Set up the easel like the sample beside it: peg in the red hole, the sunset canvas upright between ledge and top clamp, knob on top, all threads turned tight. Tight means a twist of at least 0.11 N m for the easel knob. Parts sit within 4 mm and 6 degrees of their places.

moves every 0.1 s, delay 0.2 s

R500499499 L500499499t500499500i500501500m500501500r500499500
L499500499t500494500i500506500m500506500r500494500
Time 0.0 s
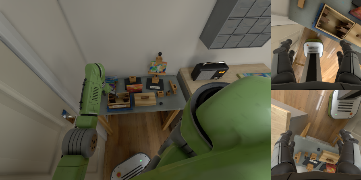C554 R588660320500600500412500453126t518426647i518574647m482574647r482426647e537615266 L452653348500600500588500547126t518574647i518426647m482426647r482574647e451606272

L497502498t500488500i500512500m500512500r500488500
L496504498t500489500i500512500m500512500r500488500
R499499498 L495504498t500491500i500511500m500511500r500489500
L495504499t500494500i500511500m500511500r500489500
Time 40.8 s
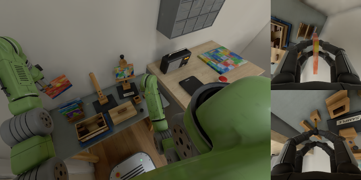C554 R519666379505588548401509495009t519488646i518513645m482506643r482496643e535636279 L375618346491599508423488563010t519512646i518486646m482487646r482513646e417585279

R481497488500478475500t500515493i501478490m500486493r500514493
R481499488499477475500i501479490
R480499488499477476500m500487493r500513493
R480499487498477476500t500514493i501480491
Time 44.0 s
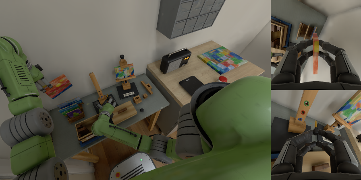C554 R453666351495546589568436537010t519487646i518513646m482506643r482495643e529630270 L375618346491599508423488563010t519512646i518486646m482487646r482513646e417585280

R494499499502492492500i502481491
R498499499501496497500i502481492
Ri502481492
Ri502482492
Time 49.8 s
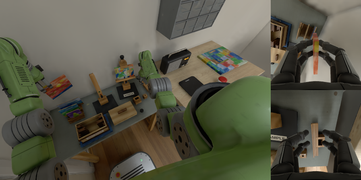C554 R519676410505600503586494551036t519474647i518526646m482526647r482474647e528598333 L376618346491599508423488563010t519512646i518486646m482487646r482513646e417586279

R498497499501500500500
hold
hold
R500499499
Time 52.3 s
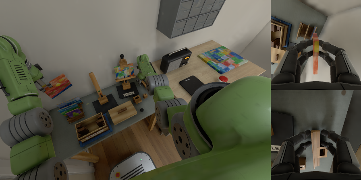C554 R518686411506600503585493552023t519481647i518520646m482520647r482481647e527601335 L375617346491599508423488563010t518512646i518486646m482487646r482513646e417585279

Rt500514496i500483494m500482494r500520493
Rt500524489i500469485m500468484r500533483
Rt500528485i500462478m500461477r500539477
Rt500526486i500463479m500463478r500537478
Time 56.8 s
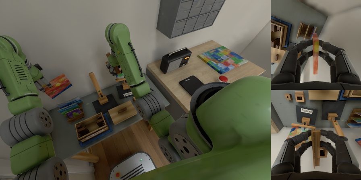C554 R469611372486597521409496458018t518484645i518518645m482517646r482483646e512595306 L375617346491599508423488563010t518512646i518486646m482487646r482513646e417585279

R458491492491531501500
R461493492492531501500
R463495493493531500500
R465497493493532499500
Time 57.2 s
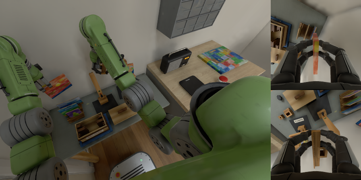C554 R451608368493599512400493502018t518484645i518518645m482517646r482484646e500583310 L376617346491599508423488563010t518512646i518486646m482487646r482513646e417585279

R467498494494532498500
R468499494494532497500
R469499494495532497500e474472510 Le499500502
R470500494495531497500e475472510 Le499501502
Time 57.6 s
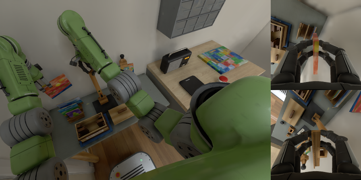C554 R436607366501600504412499547018t518484645i518518645m482517646r482484646e488574314 L376617346491599508423488563010t518512646i518486646m482487646r482513646e417585279

R471500495495530498500e473478512
R477501496496525498500e477487512
R483499497497519499500e484489510
R492499498498511500500e493497506 Le500496501
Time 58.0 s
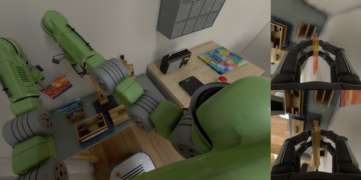C554 R424608363507600494439508579018t518484645i518518645m482517646r482484646e478564318 L376618346491599508423488563010t518512646i518486646m482487646r482513646e418586279

R499499499e497499504 Lt501480490i499529485r499472485e499497501
R502500499501501501500t500523489i499466482m499465481r499534481e498501502
R503500499
hold
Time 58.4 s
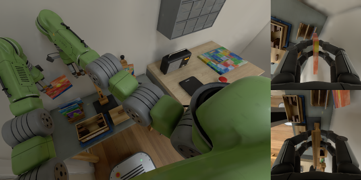C554 R421609363507599492448510585018t518484646i518518645m482517646r482484646e476563319 L376619346492599508423488563010t519512646i518486646m482487646r482513646e418586279

hold
hold
Li499529485m499530483r499472485
R505499498
R506500498
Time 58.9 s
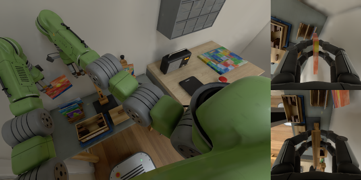C554 R421609363506600493448509585018t519484646i518518645m482517646r482483646e476563319 L376619346492599508423488563010t519512646i518486646m482487646r482513646e418586279

R506500498
hold
hold
Ri499466482m499466481r499533481
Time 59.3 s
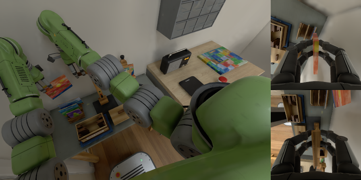C554 R422609363506600493447509585018t519484646i518518645m482517646r482483646e476564319 L376619346492599508423488563010t519512646i518486646m482487646r482513646e418586279

R503500499
R503505499
R504512499e501506500 Le499501502
R505516497e501511499
R505517497e502514499
R504516496e501516499 Le500498502
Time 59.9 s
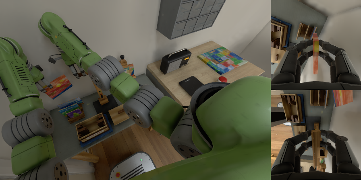C554 R422613363506600493447510585018t519484646i518518645m482517646r482484646e477567319 L376619346491599508423488563010t519512646i518486646m482487646r482513646e418587279

R504517496e501516499
R505524494e503521498
R505532494
R505537493
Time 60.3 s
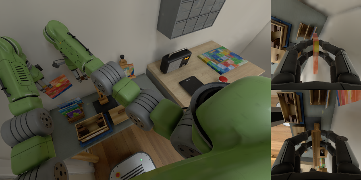C554 R423620362506600493447509585018t519484646i518518645m482517646r482484646e478574317 L376618346492599508423488563010t519512646i518486646m482487646r482513646e418585279

R506539494
R506540493
R506540493i499466482m499465481r499534482
R505539493i499466482m499465481r499534482
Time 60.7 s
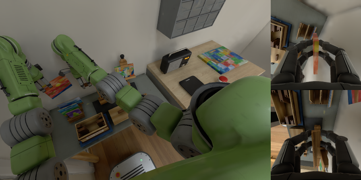C554 R424635360506600493447510585018t519484646i518518645m482517646r482484646e480587315 L376617346492599508423488563010t519512646i518486646m482487646r482513646e418585279

R505537494i499466482m499465480r499534481
R504530495i499466482m499465481r499533481
R504523495i499466482m499465481r499533481
R504516496i499466482m499465481r499533482
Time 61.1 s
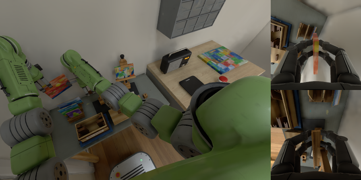C554 R426651358506600492447510585018t519484646i518518645m482517646r482484646e482597313 L376617346492599508423488563010t519512646i518486646m482487646r482513646e417585279

R503510497i499466482m499465481r499533482
Ri499466482m499465480r499533481
R502501499i499466482m499465480r499533481
Ri499466482m499465481r499533482
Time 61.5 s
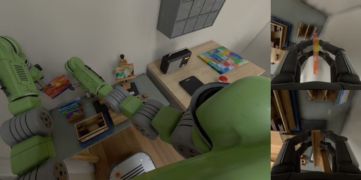C554 R426658357506600493448510585018t519484646i518518645m482517646r482484646e483600312 L376617346492599508423488563010t519512646i518486646m482487646r482513646e417585279

Ri499466482m499465481r499534482
R502498499i499466482m499465480r499534481
Ri499466482m499465480r499534481
R502498499i499466482m499465480r499533481
R501498499i499466482m499465480r499533481
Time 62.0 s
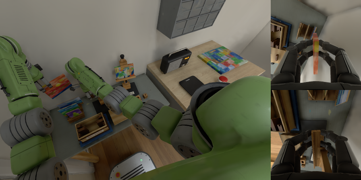C554 R426658357506600493447509585018t519484646i518518645m482517646r482484646e483600312 L376617346492599508423488563010t519512646i518486646m482487646r482513646e417585279

Ri499466482m499465480r499533481
Ri499466482m499465481r499534482
R502498499i499466482m499465481r499534482
Ri499466482m499465480r499534481
R502499499t500512496i499482493m499481493r499518493
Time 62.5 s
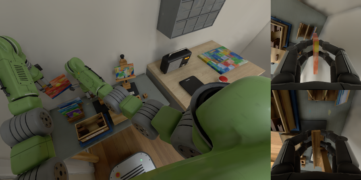C554 R426658357506600493447509585018t519484646i518518645m482517646r482484646e483599313 L376617346492599508423488563010t519512646i518486646m482487646r482513646e417585279

Rt500499500i500499500m500499500r500501500
R502500499i500501500m500501500r500499500
Rt500499500i500501500m500501500r500499500
Rt500499499i500502499m500501499r500499499
R502498499t500498500i500502500m500502500r500498500
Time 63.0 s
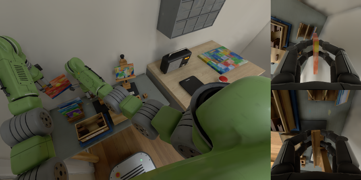C554 R426658357506600493447509585022t519481646i518520646m482520647r482481647e482599313 L376617346492599508423488563010t519512646i518486646m482487646r482513646e417585279

R502491499t500491500i500509500m500509500r500490500
R502480499t500486501i500514501m500514500r500485500
R503470492501495500500t500484500i500516501m500516500r500484500
R505464480503487499500m500511500
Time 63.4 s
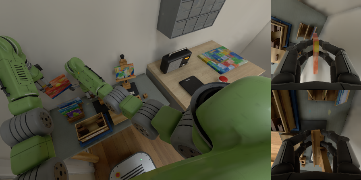C554 R426656357506600493447509585033t519476646i518525646m482525646r482476647e482598313 L376617346492599508423488563010t519512646i518486646m482487646r482513646e417585279

R516468474504479499500 L507500495501503499500
R534479477505474499500t500498500i500502500 L515502489504510495500
R550494484505471499500 L529504485506518491500
R558504493504471499500 L543504484507524489500
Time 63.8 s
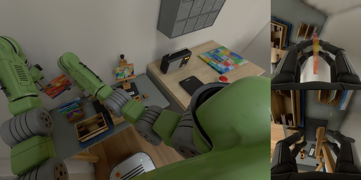C554 R430643350507600499431505572059t519462646i518538647m482537646r482463646e489601304 L377618345493599509425489565010t519512646i518486646m482487646r482513646e419587277

R561511500504473499500 L554505490507524490500
R561516505504475500500 L560504499505520492500
R559519507503476500500 L562502510500514495500
R558521508503476499500 L560501521496508498500
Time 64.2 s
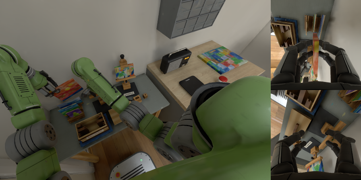C554 R452645349505599509408501540060t519462646i518538647m482538646r482463646e507610295 L395620341511598518448490585010t519512646i518486646m482487646r482513646e425593269

R557523510504477499500 L553504532491503502500
R556524510505477499500 L545508541486498505500
R554525511505477500500 L532510541484494506500
R554526512505476500500e518512488 L520509536486493506500e511456546
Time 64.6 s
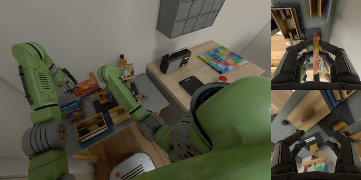C554 R475654353500599515400499507060t519462646i518538647m482538646r482463646e523620286 L418622351513599509456498590010t519512646i518486646m482487646r482513646e433588281

R551526512505476500500 L509506523490495504500
R548526511506477501500 L503502510496497502500
R541525508506479501500 L499501501
R531518507505483500500
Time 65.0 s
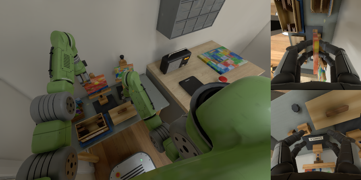C554 R497666358493598520404499473060t519462646i518538647m482538646r482463646e534628276 L425627363506599489449512585010t519512646i518486646m482487646r482513646e436575294

R519512505504489500500
R509506502
R503502500501499499500
hold
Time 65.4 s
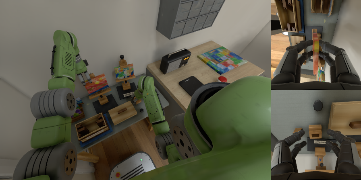C554 R508673362487596524412499453060t519462646i518538647m482538646r482463646e537630274 L425627364506599490449511585010t519512646i518486646m482487646r482513646e437576295

R499499499500500500500
hold
hold
hold
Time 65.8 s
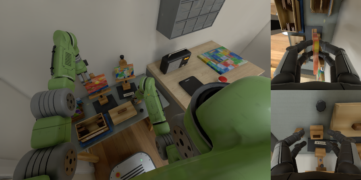C554 R508673362487596524412500453060t519462646i518538647m482538646r482463646e537630273 L425627364506599490449511585010t519512646i518486646m482487646r482513646e437576295

hold
R499500499 L499499498
R498500499
hold
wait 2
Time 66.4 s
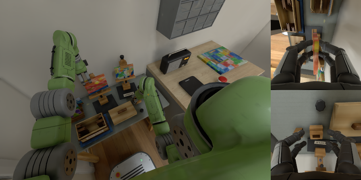C554 R508674362487596524412500453060t519462646i518538647m482538646r482463646e537630274 L425627364506599490449511585010t519512646i518486646m482487646r482513646e436576294

L500504497501501501500
L501510496501502503500
L501512495
L501508497
L500506498
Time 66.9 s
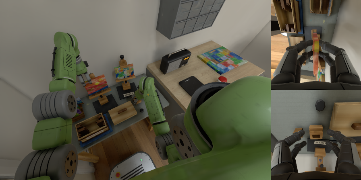C554 R508674362487596524412500453060t519462646i518538647m482538646r482463646e537630274 L425630363503600491450509586010t519512646i518486646m482487646r482513646e438579293

L500505498
L500503498
hold
hold
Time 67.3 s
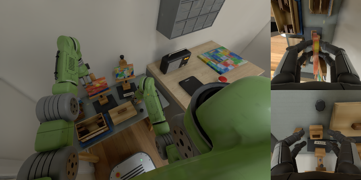C554 R508674362487596524412500453060t519462646i518538647m482538646r482463646e537630274 L425633363503600491450509586010t519512646i518486646m482487646r482513646e438581293

hold
R497500505 Lt500490496i500516494m500516493r500485494
R493500512 L500500499t500499500i500501500m500501500r500499500
R491502515 Lt500501500i500499500m500499500r500501500
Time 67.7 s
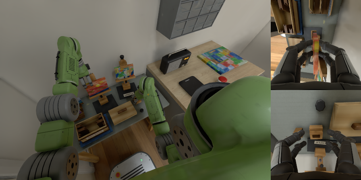C554 R507674362487596524412500453060t519462646i518538647m482538646r482463646e536630275 L425633363503600491450509586010t519512646i518486646m482487646r482513646e438581293

R492504513 Lt500501500i500499500m500499500r500501500
R495503507 L500500498t500502499i500499499m500499499r500501499
L500497497t500502499i500498499m500498499r500502499
L499485497501500500500t500506500i500494500m500495500r500506500
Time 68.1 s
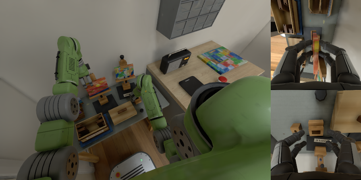C554 R504675368487596524412500453060t519462646i518538647m482538646r482463646e535630280 L425633363503600491450509586015t519515646i518484646m482484646r482515646e438581293

L495473495502499500500m500495501
R500499499 L481472485508495501500i500497501
L467479473514492502500
L461496460515491502500
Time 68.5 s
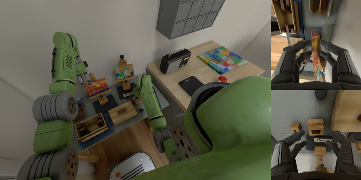C554 R504675368487596524412500453060t519462646i518538647m482538646r482463646e534630280 L422625361502600496447505585025t519520646i518479646m482480646r482520646e436579289

L462512453513492501500
L467530453505497500500
L474540456497502500500
L477545460490505499500
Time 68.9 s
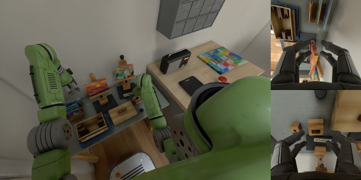C554 R504675368487596524412500453060t519462646i518538647m482538646r482463646e535630281 L407628345500599514440489579026t519520646i518479647m482479647r482521646e433596270

L478543462486507499500
L480535467486507499500
L484525473489506499500
L490513483493504499500
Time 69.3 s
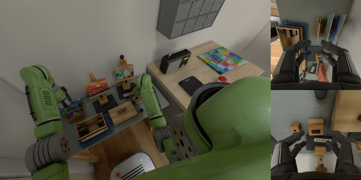C554 R504675368487596524412500453060t519462646i518538647m482538646r482463646e534630280 L398646329502600498447503585026t519520646i518479647m482479647r482521646e430601263

L496505491
hold
hold
hold
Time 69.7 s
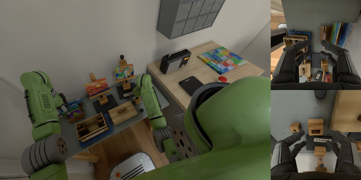C554 R504675368487596524412500453060t519462646i518538647m482538646r482463646e535630280 L395649325503600491450509586026t519520646i518479647m482479647r482521646e429600263

hold
hold
hold
R501509499
R501519500
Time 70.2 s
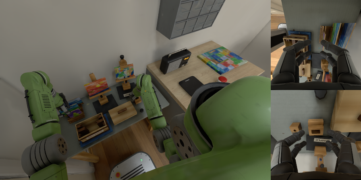C554 R504675368487596524412500453060t519462646i518538647m482538646r482463646e535630280 L395649325503600491450509586026t519520646i518479647m482479647r482521646e429600263

R501522500
R500519500
R501515499
R500511499
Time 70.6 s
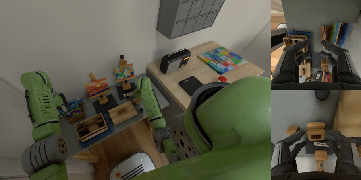C554 R505683368487596524412500453060t519462646i518538647m482538646r482463646e535632280 L395649325503600491450509586026t519520646i518479647m482479647r482521646e429600263

R501506499
hold
hold
hold
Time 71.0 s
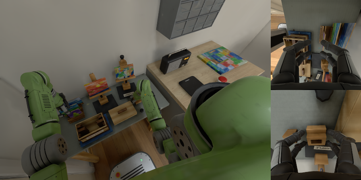C554 R505687368487596524412500453060t519462646i518538647m482538646r482463646e535632279 L395649325503600491450509586026t519520646i518479647m482479647r482521646e429600263

Rt500505500i500495500m500495500r500505500
hold
Rt500505500i500495500m500495500r500505500
Rt500505500i500495500m500495500r500505500
Rt500501500i500499500m500499500r500501500
Rt500511498i500483496m500483496r500516496
